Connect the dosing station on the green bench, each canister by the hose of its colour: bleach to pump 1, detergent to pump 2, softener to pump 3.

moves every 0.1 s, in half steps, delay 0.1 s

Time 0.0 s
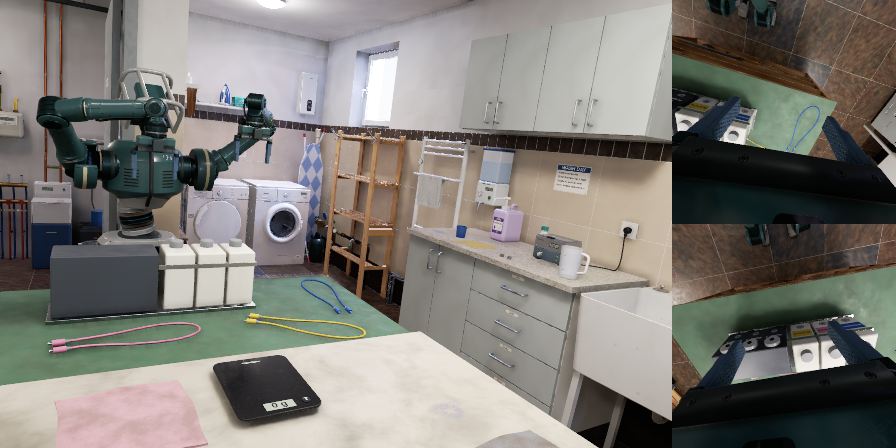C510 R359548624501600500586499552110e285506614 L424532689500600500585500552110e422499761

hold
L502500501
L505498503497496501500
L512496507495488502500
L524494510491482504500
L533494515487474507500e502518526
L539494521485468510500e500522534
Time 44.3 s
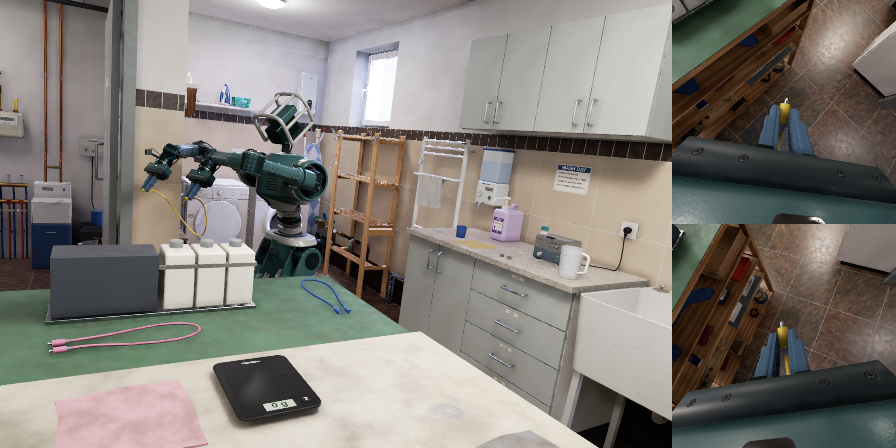C510 R300576744470576443411500546012e324535850 L355577716471577443411500546013e424534692

B546469583
B547469584
B547469584
B546469583
B545470582
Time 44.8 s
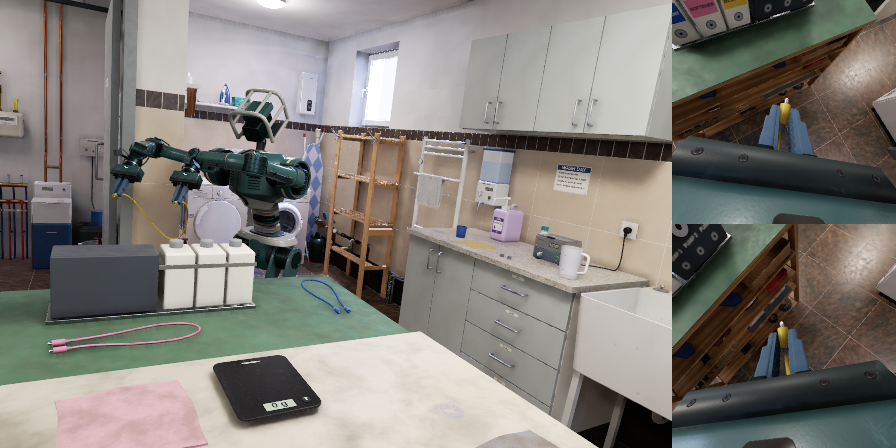C510 R295577688492577436401500513012e278535791 L356577681492577436401500512013e429534681

B544471580
B543471577
B540472573
B538474570
B536476566
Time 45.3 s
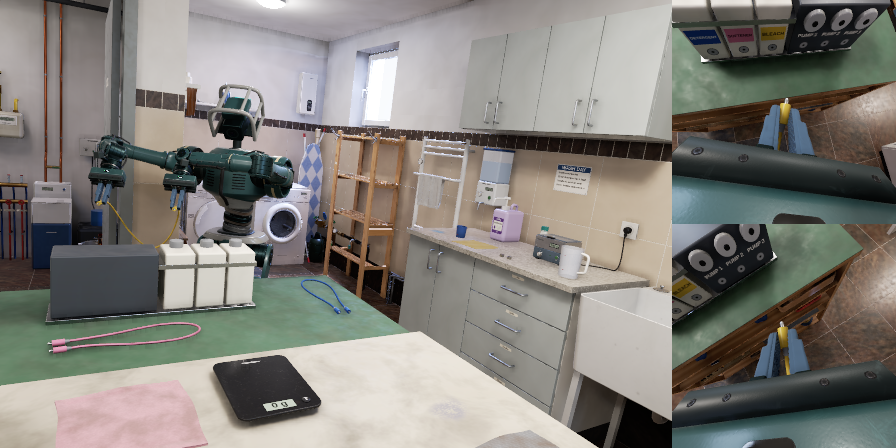C510 R305577643511577437401500483012e260535737 L367577653511577437401500483013e436534675

B534477561
B530478555
B526481549
B523483543
B520486537
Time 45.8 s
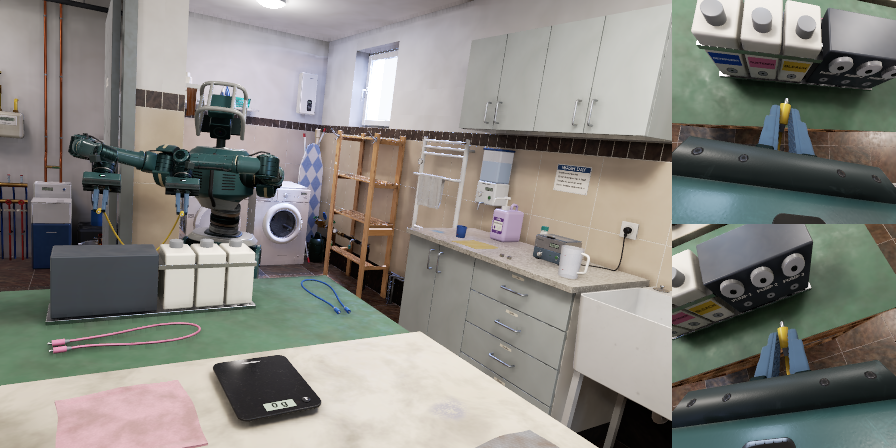C510 R320577615523577440407500464012e257535704 L378577637523577440407500464013e441534673

B516488530
B512491523
B508493516
B504496508
hold
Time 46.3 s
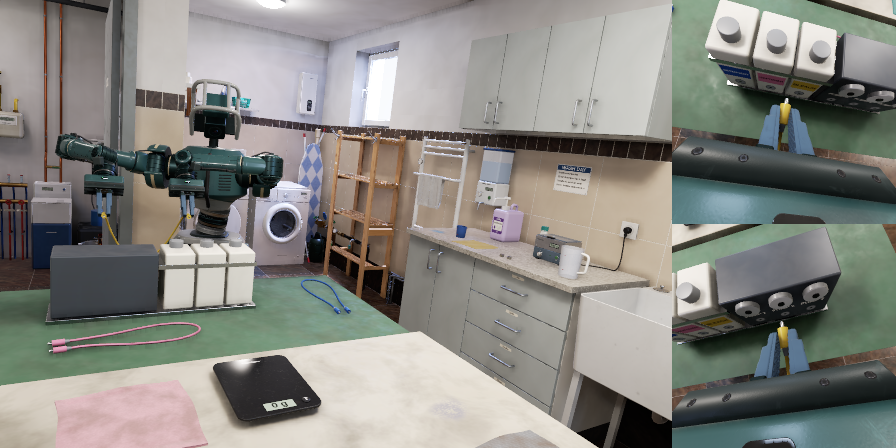C510 R330577601529577443411500455012e258535682 L386577630529577443411500454013e444534671

hold
hold
hold
hold
hold
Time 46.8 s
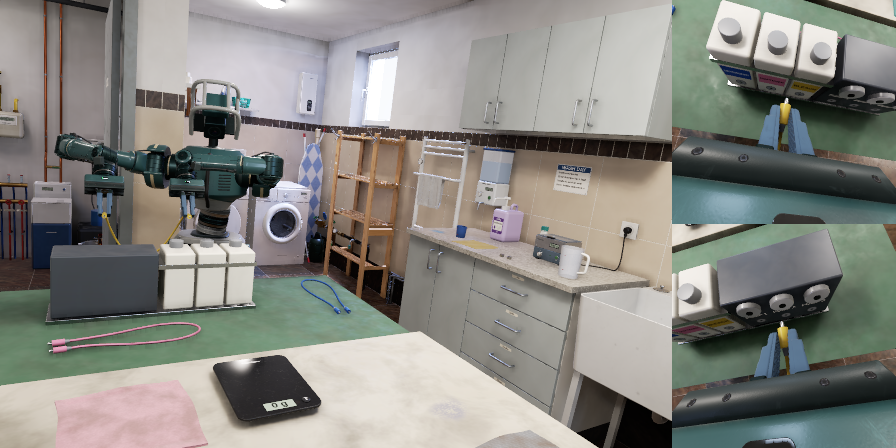C510 R330577601529576443411500454012e258535682 L386577630530577443411500454013e444534671

hold
hold
hold
R499506497 L498510495
R501516494 L495522488e491494500
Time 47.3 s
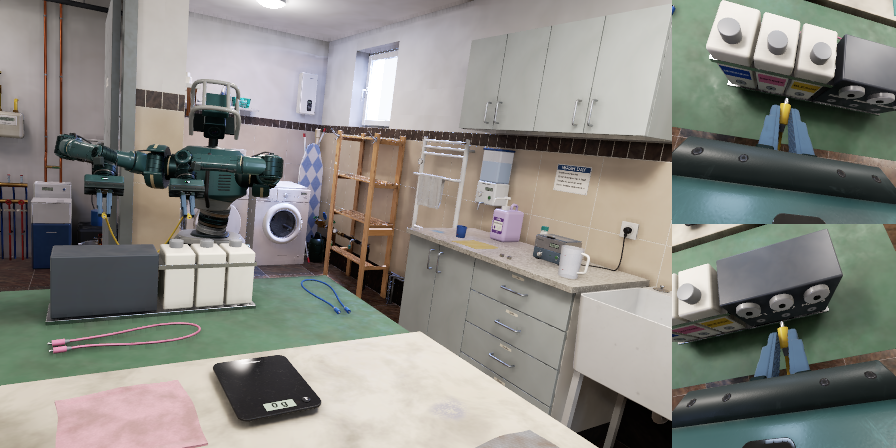C510 R330577601529576443411500454012e258535682 L386577630530577443411500454013e444534671

R501530489 L491542479e485494499
R499542486 L486558470
R499550481 L485570465
R500554479500498500500 L484576462
R500554479 L483578459
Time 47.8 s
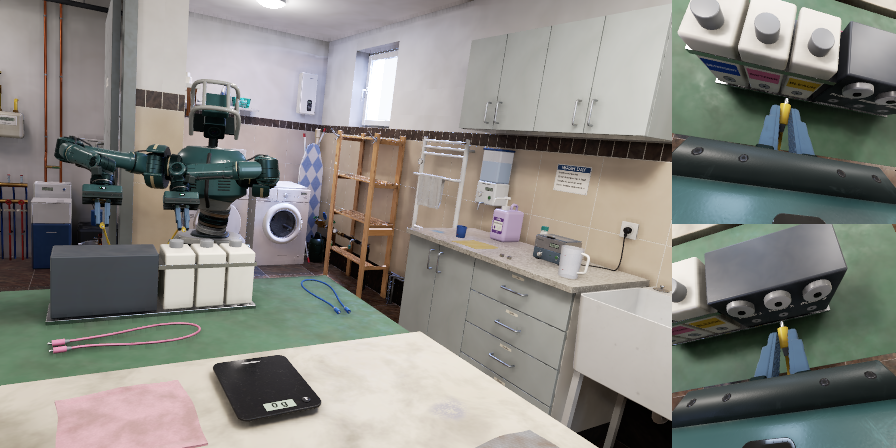C510 R330587597529577443411500454012e260539679 L383591622530577443411500454013e438540669

R501554480 L483578459499500502500
R500554482 L486576463
R499552484 L489574465
R500550491e511512488 L495568466500500500500
R500546496 L502564470
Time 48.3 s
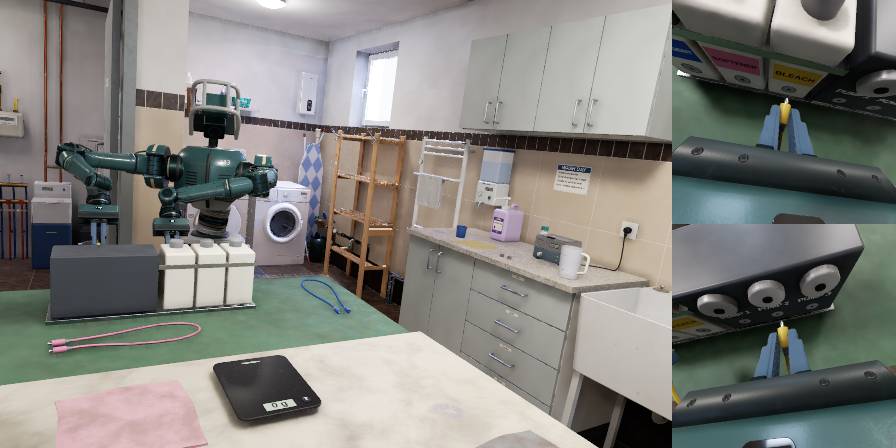C510 R330600592530576443411500454012e262544676 L379610613530577443411500454013e432550668

R499540497 L507558474
R500536500 L511550479
R502526501500498500500 L507534486
R499516502 L505522491
L502510496
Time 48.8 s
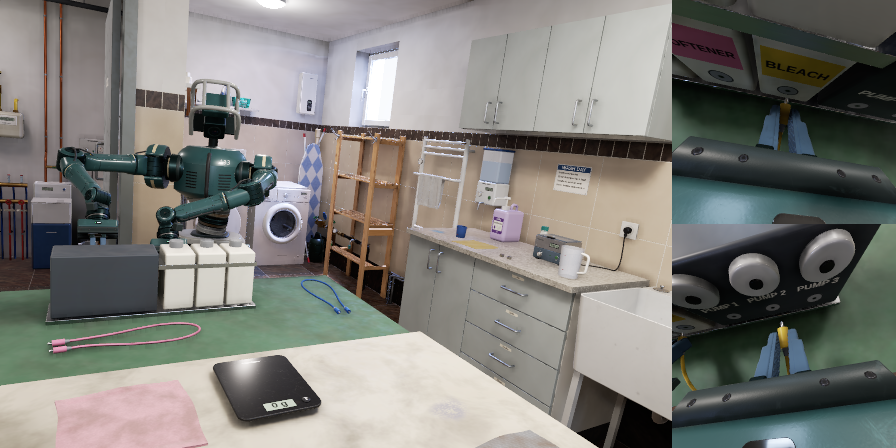C510 R330610591530576443411500454012e264547674 L381624606530577443411500454013e429559669

R500502500
L500500500
hold
hold
hold
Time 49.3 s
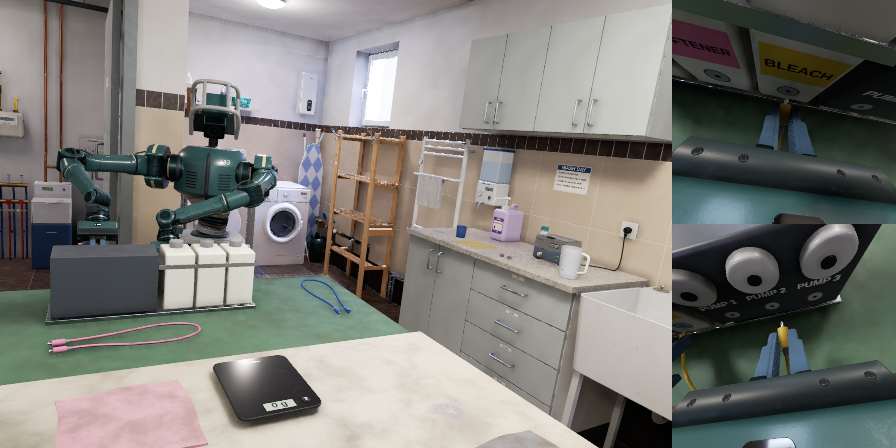C510 R330611591530576443412500453012e264548674 L381626605530577443411500454013e428559669

hold
L502500496502498501500
L505498491504498502500
L506498489
L505500491
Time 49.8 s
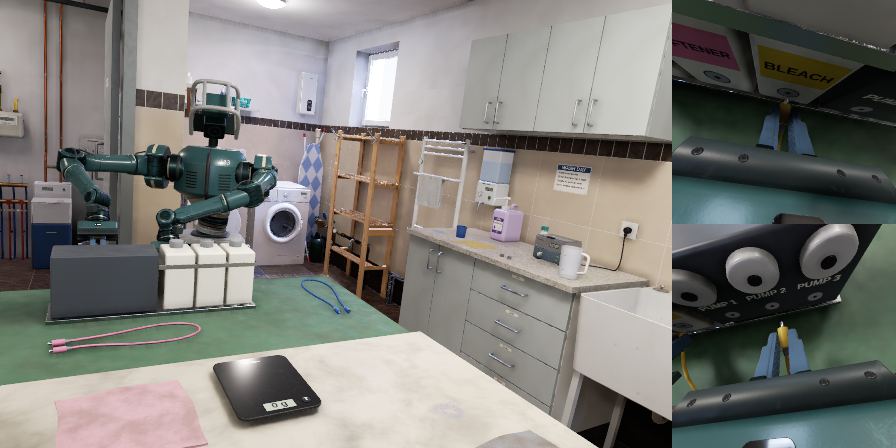C510 R330611591530576443412500453012e264548674 L382626604530578445412500453013e428559669

L504500493
hold
L503500495
hold
L505502491
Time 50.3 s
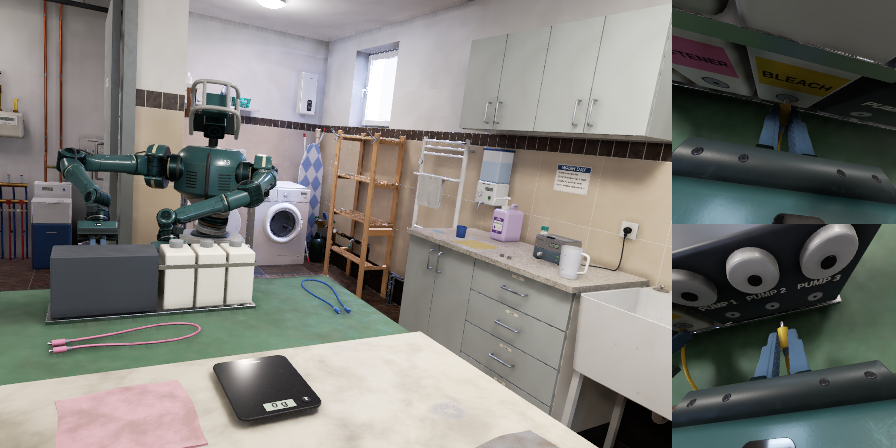C510 R330611591530576443412500453012e264548674 L382626603530578445412500453013e428560669

L507502488
hold
L506502489
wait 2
L507502486
L509502482
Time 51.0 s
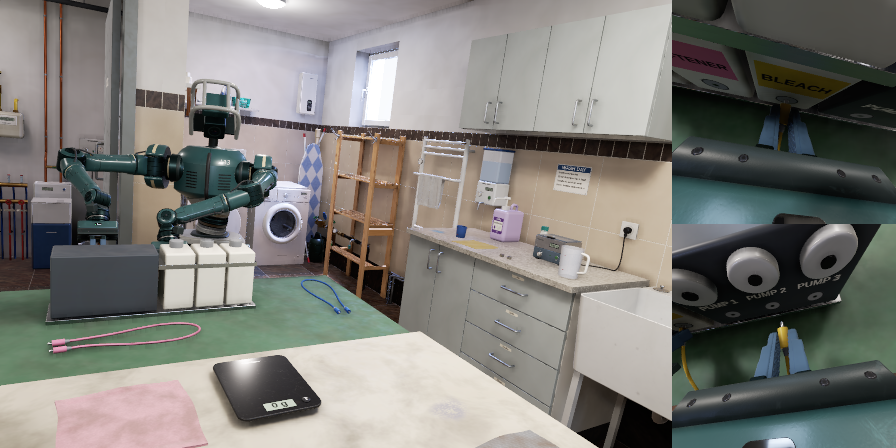C510 R330611592530576443412500453012e264548674 L383626603530578445412500453013e428560669

L511500479
L513500475
L514500473
L513500475
L512500477
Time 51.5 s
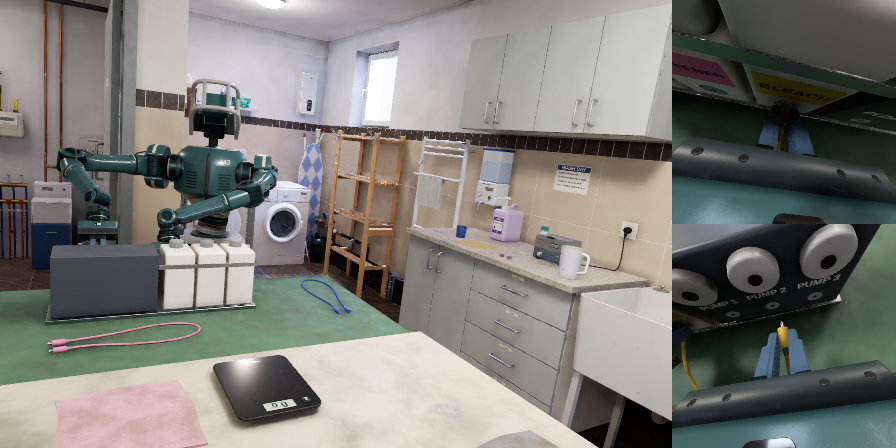C510 R330611592530576443412500453012e264548674 L383626601529579446412501453013e428560669

L511500479
L507500486
L503500495
L501502498
L499502502
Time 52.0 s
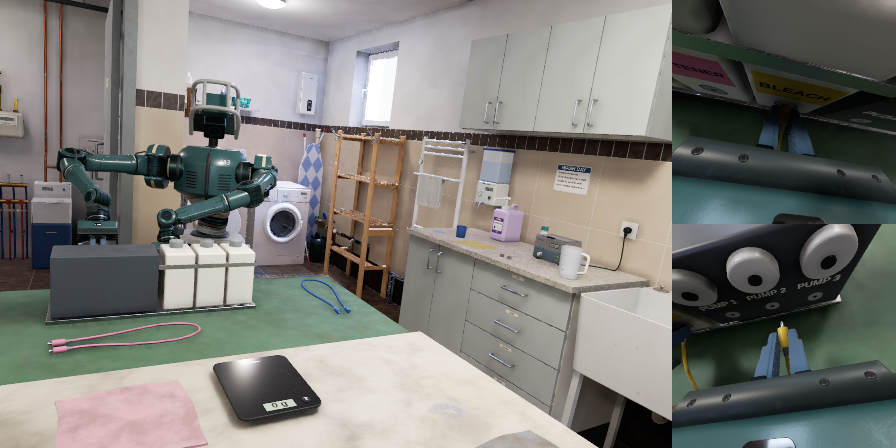C510 R330611591530576443412500453012e264548674 L383626601530578445412500453013e428560669

hold
hold
L499500502500500500522
hold
hold
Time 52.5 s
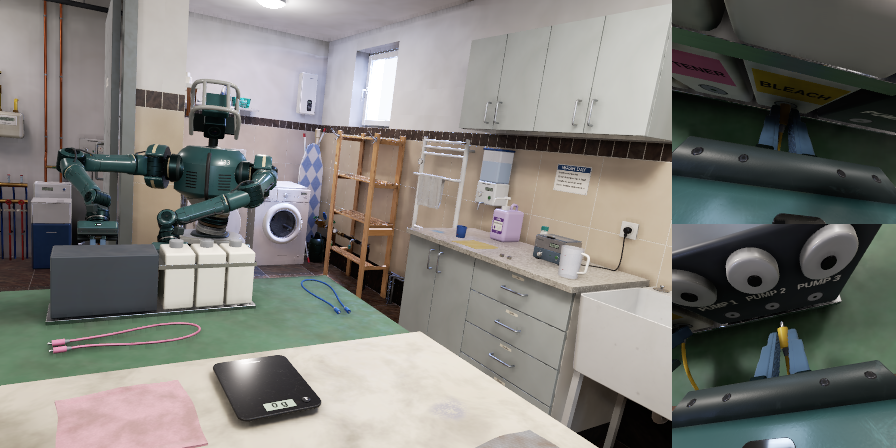C510 R330611591530576443412500453012e264548674 L383626601530578444412500453015e428560669

L500500500
hold
hold
L500498500
L497490505
L494476511
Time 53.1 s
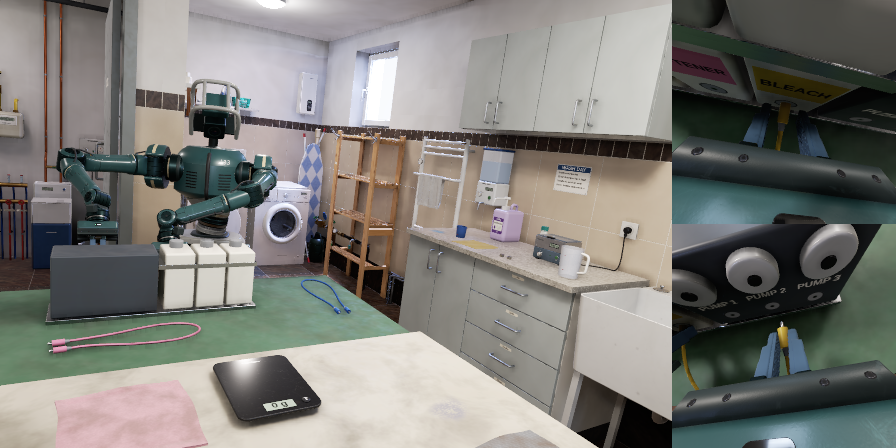C510 R330611591530576443412500453012e264548674 L383625602530578444412500453035e428559669

R506504501 L495456522
R517508502 L497438535
R532516503 L509430543e533448497
R543522505 L520428547
R552528505 L534428552
